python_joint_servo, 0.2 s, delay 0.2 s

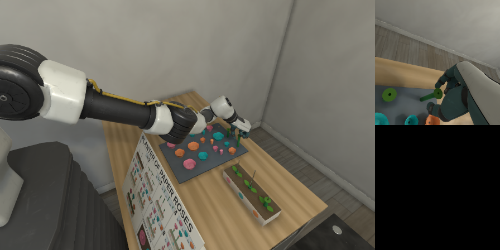R joints 0 54 41 22 -56 90, 174 -804 80, 0 0 -100, -36 -93 0, 19, tips 16 24 124, 15 70 125, 6 44 74, -10 40 66, -21 39 60. Torso joints 449. Base. Camera -344 -355 697, 73 -25 -63, -36 -93 -5
arm.servo_j([0.003, 0.943, 0.712, 0.387, -0.981, 1.569])
arm.gripper.move(0.019)
arm.move_thumb(0.016, 0.024, 0.124)
arm.move_index(0.015, 0.070, 0.125)
arm.move_middle(0.006, 0.044, 0.074)
arm.move_ring(-0.010, 0.040, 0.066)
arm.move_little(-0.021, 0.039, 0.060)
torso.move(0.449)
base.move(0.000, 0.000, 0.000)

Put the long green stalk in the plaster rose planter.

arm.gripper.move(0.008)
arm.move_thumb(0.015, 0.031, 0.124)
arm.move_index(0.015, 0.065, 0.125)
arm.move_ring(-0.010, 0.040, 0.065)
